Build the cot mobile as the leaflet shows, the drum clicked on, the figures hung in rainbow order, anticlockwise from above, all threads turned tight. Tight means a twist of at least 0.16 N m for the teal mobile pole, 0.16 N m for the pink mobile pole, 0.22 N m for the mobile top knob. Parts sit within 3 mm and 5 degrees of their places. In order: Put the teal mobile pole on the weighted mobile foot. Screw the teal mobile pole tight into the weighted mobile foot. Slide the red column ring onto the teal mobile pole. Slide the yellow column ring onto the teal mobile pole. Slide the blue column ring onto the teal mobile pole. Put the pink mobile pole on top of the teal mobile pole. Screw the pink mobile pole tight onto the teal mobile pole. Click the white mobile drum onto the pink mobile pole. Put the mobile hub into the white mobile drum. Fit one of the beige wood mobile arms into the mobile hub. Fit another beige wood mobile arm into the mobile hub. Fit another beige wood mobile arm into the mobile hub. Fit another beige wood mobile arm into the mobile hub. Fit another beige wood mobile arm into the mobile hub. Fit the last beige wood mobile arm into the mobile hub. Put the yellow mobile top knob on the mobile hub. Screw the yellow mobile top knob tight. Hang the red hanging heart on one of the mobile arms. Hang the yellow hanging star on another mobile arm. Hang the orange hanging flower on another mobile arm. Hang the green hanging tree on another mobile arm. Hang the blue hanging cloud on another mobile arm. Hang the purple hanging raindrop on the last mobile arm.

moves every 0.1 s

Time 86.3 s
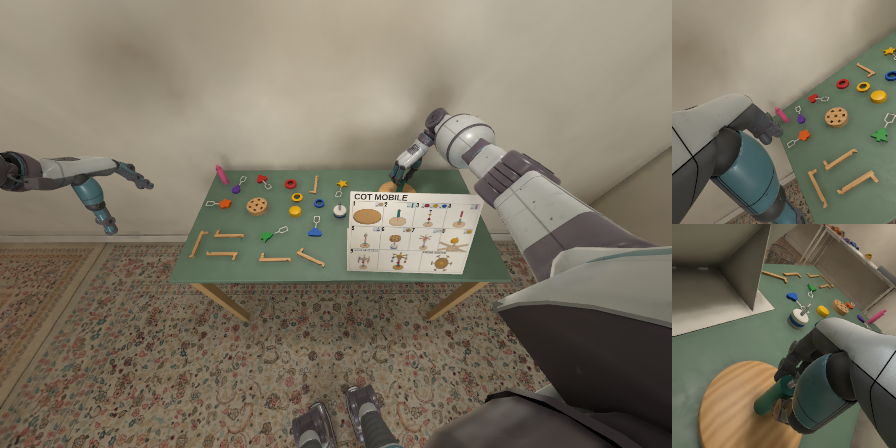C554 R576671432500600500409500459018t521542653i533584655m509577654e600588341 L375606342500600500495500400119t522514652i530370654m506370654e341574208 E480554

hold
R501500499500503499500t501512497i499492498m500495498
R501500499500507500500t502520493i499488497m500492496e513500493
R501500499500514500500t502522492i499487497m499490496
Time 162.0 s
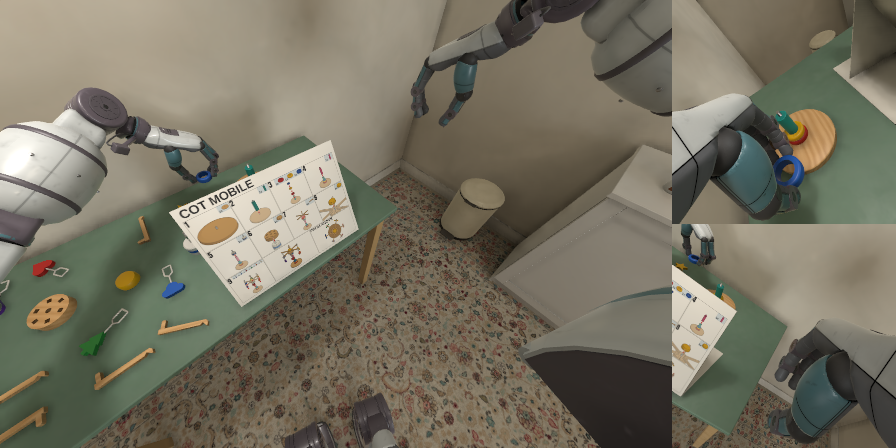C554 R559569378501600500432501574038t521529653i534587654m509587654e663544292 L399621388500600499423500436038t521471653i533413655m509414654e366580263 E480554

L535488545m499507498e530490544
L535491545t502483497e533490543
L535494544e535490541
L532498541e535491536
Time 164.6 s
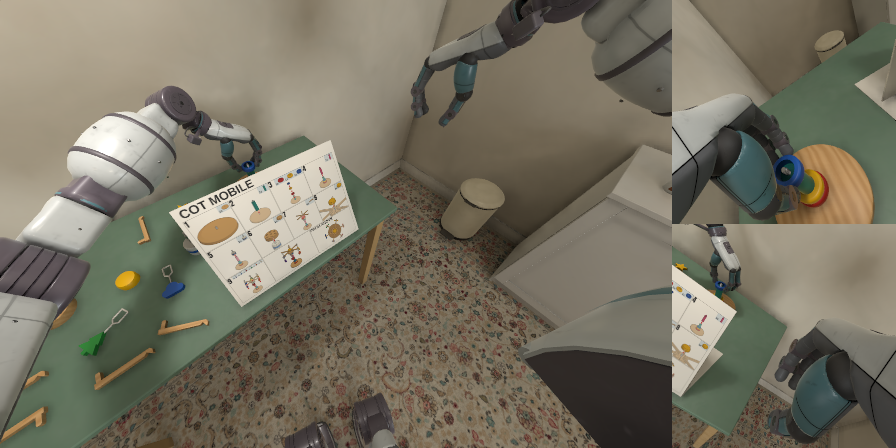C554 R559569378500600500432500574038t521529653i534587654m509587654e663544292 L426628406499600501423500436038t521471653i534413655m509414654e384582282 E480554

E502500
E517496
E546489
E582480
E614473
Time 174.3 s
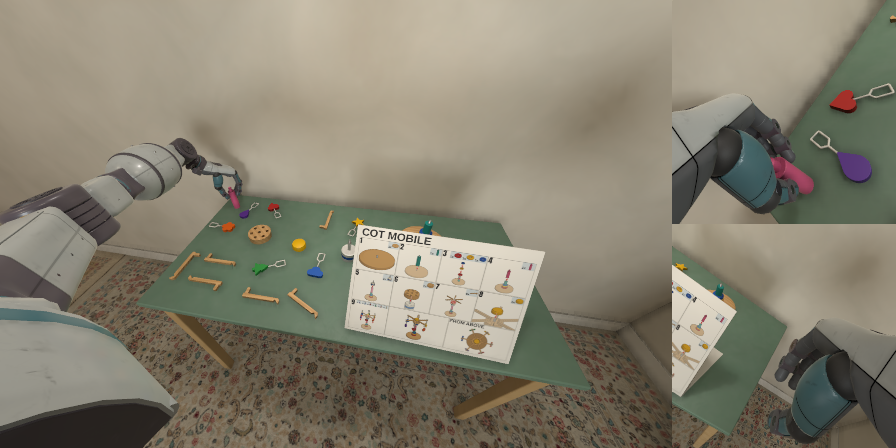C542 R650573281500600500512500599038t521529653i534587654m509587654e651547146 L386644459500600500436500423020t522463653i534423654m509423654e374572331 E530542

Li499507498
Lt501485496i499508498m500507497
L500499500
L500496500
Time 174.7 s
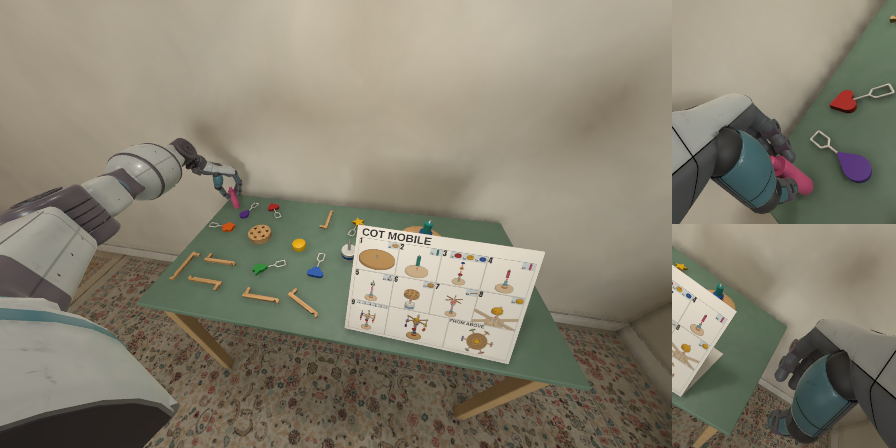C542 R650573281500600500512500599038t521529653i534587654m509587654e651547146 L386643459500600500436500423018t522462653i534423655m509423654e374572331 E530542

L500490500
L503480499
L509472498500501500500
L523472494
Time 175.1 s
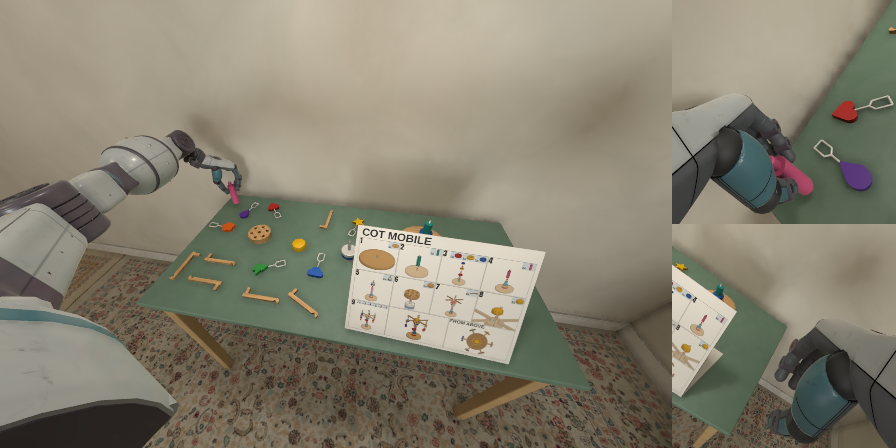C542 R650573281500600500512500599038t521529653i534587654m509587654e651547146 L388635459500600500435500424019t522462653i534423655m509423654e372569330 E530542

L536478491500502500500e486486491
L548486487500503500500
L553490487500503499500
L556493486499503499500
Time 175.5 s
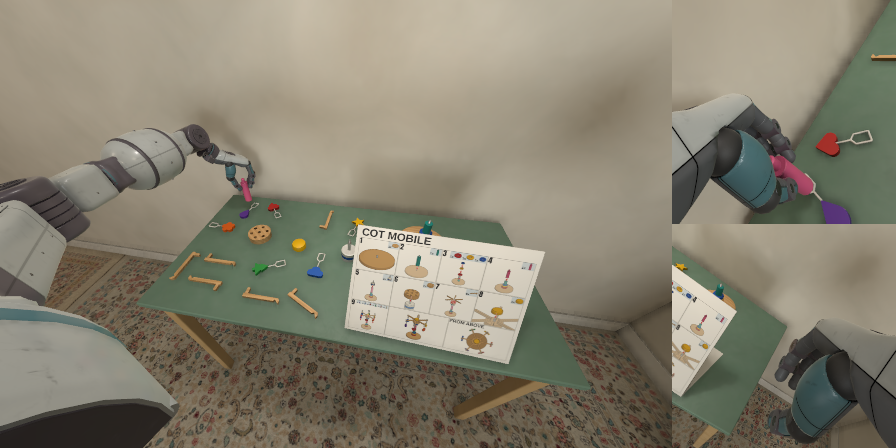C542 R650573281500600500512500599038t521529653i534587654m509587654e651547146 L408630454500600500433500426018t522462653i534423655m509423654e367565327 E530542

L556493486500503499500
L556493486500503499500
L556493485500503500500
L556492485500503500500e505501504
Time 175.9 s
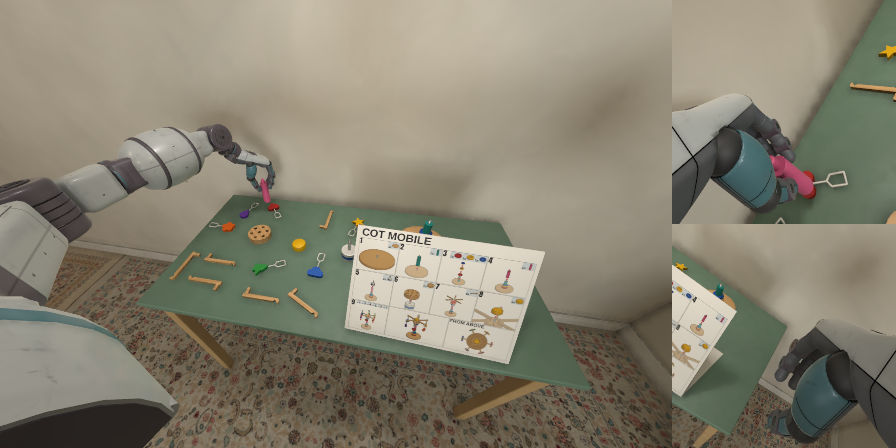C542 R650573281500600499512500599038t521529653i534587654m509587654e651547146 L431627448499600500430500429018t522462653i534423655m509423654e367565327 E530542

L555493486500503499500e507501506
L555493486500503499500
L556493486499503499500
L556493485499503499500
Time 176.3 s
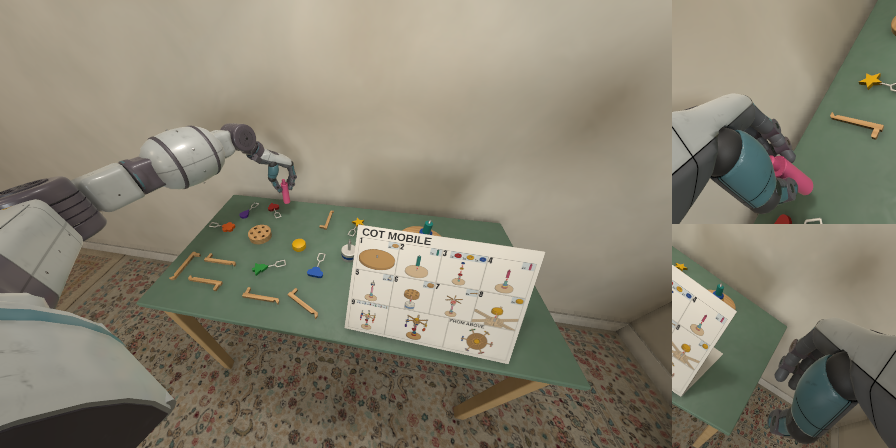C542 R650573281500600499512501599038t521529653i534587654m509587654e651547146 L453624442500600500427500431018t522462653i534423655m509423654e371567330 E530542

L556493486500503500500
L556493486500503500500
L556492486500503500500e521507514
L555493485500503499500e521505514
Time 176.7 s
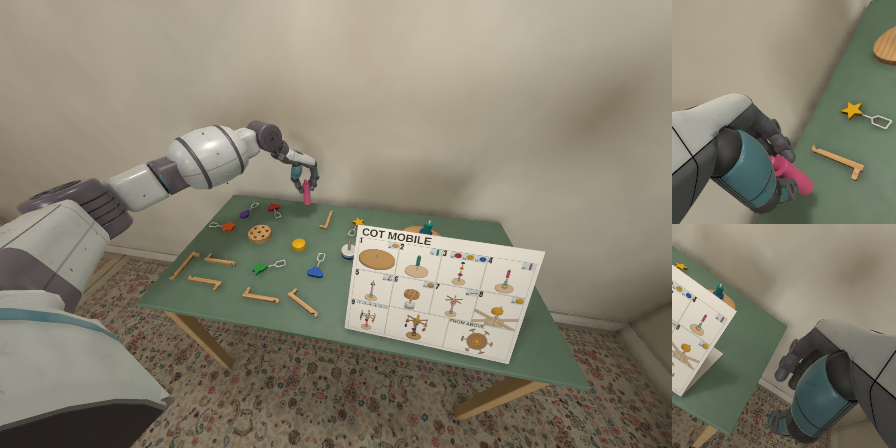C542 R650573281500600499512501599038t521529653i534587654m509587654e651547146 L476621436500600500424500434018t522462653i534423655m509423654e379571335 E530542

L556492485500503499500
L556493486500503500500
L556493486500503500500
L555493486500503500500
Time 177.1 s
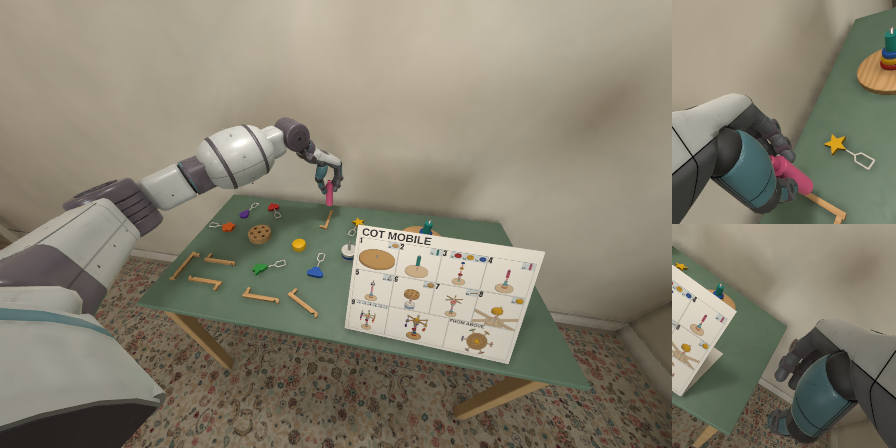C542 R650573281500600499512501599038t521529653i534587654m509587654e651548146 L498618430500600500422500438018t522462653i534423655m509423654e390574341 E530542

L555493485500503500500
L556492485501503500500e534505515
L556493485500503500500e536504515
L556493486500503499500e537504514
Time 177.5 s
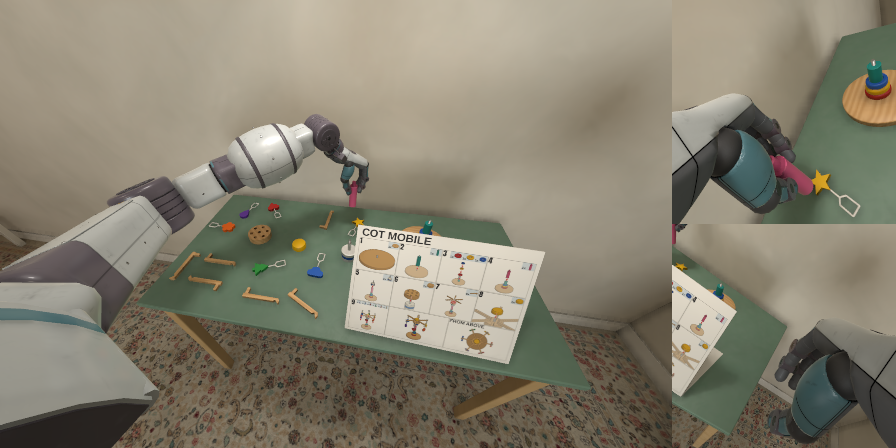C542 R650573281500600499512501599038t521529653i534587654m509587654e651547146 L521615424500600500419500441018t522462653i534423655m509423654e404577348 E530542

L556494486500503499500
L555493485501503500500i498509497
L555492485500503500500
L555492485500503500500
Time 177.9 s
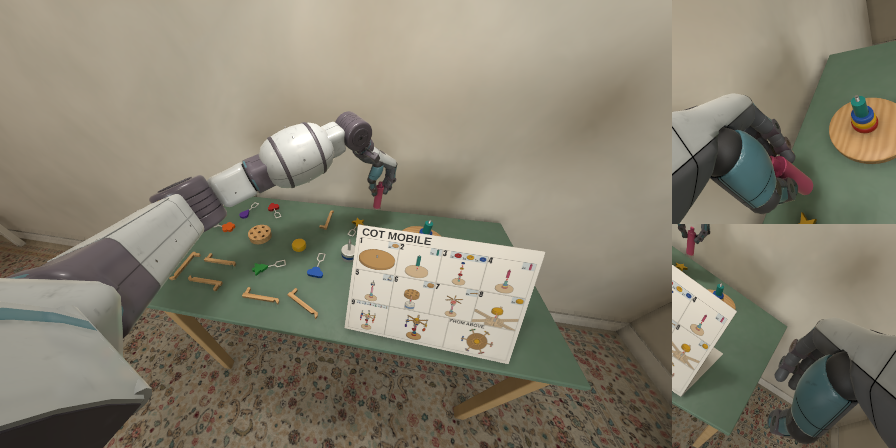C542 R650573281500600499512501599038t521529653i534587654m509587654e651548146 L543612418500600500417500444018t521462653i533423654m509423654e420579352 E530542

L556493486500503500500e544499509
L556493485501503500500e545497508
L555492486501503500500e545497506
L554493485500503499500e545498504
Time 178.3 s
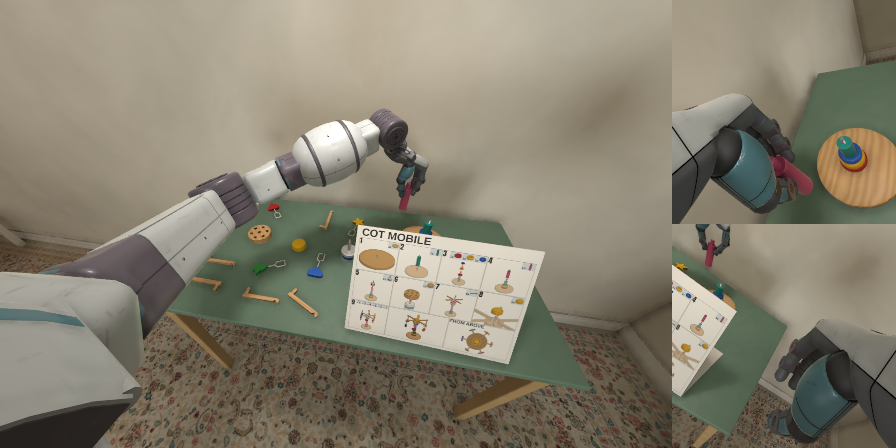C542 R650573281500600499512501599038t521529653i534587654m509587654e651548146 L566610413499600500415500448018t521462653i533423654m509423654e439578356 E530542

L549494487500502499500
L537495490
L524497493501501500500
L511498498
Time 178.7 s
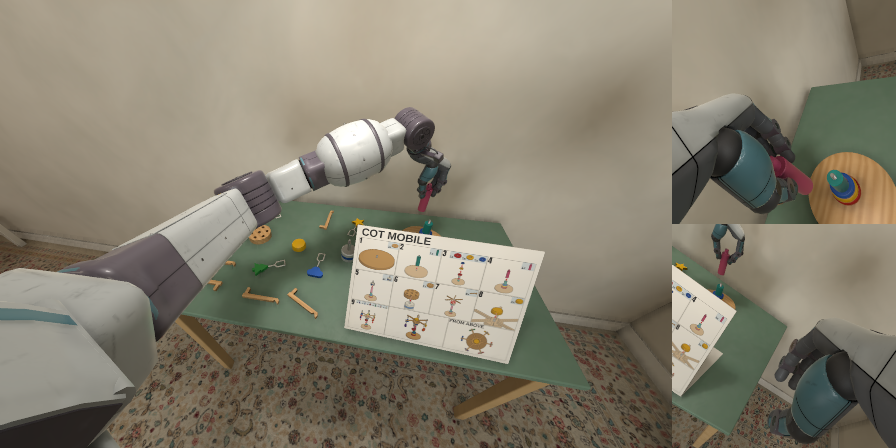C542 R650573281500600499512500599038t521529653i534587654m509587654e651547146 L580608409500600500414500450018t521462653i533423654m509423654e452578356 E530542

hold
hold
hold
hold
L504501493
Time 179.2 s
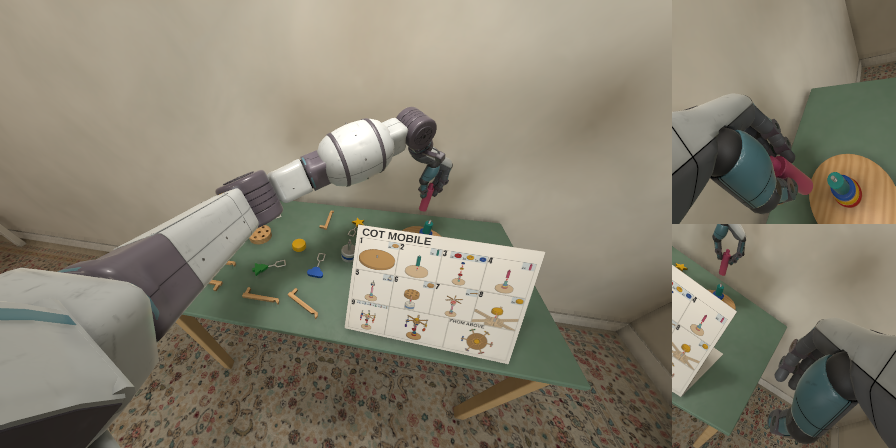C542 R650573281500600500512500599038t521529653i534587654m509587654e651547146 L580608409500600500414500450018t521462653i533423654m509423654e453577356 E530542

L507503485499500500500
L511505478
L513507476
L510509482
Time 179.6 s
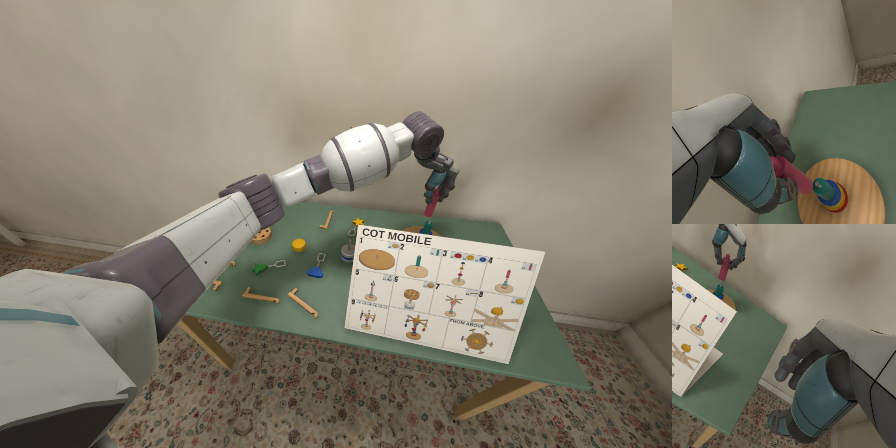C542 R650573281500600500512500599038t521529653i534587654m509587654e651547146 L584610402500600500414500450018t521462653i533423654m509423654e455580355 E530542

L505510491
L501508498
L500506500
L499504501
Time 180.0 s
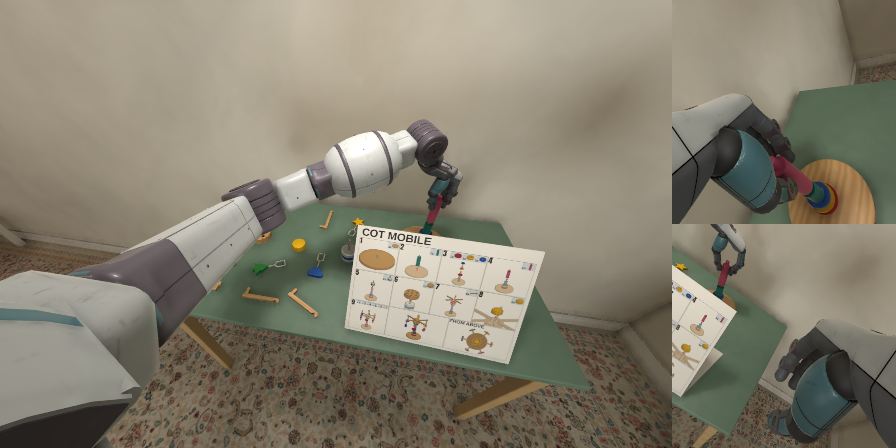C542 R650573281500600500512500599038t521529653i534587654m509587654e651547146 L585613399500600500414500450018t521462653i533423654m509423654e455582355 E530542

L500503500
hold
hold
hold
L499502500
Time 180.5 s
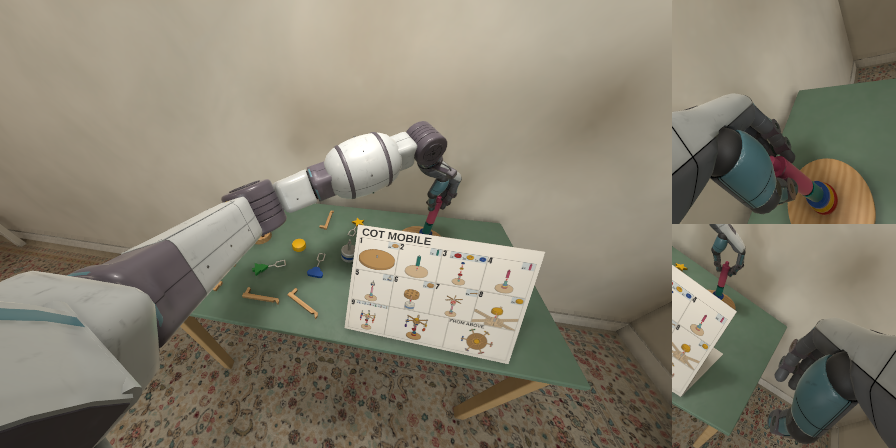C542 R650573281500600500512500599038t521529653i534587654m509587654e651547146 L585614399500600500414500450018t521462653i533423654m509423654e455582355 E530542

L499504500t502487497i499508498m500506498
L500505500t501488497m500505498
L501504500500503500500i499507498e498495502
L500503499500517500500t501489497m500505498e497489504
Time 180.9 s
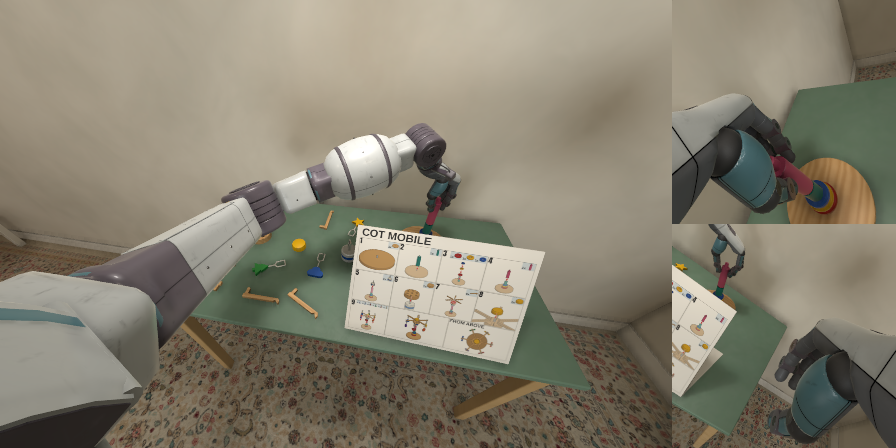C542 R650573281500600500512500599038t521529653i534587654m509587654e651547146 L585615399500600500413500451019t521462653i534423655m509423654e455582355 E530542

L499503499500531500500
L500503499499540500500t502490498
L500503499499543501500
L500503499499544501500
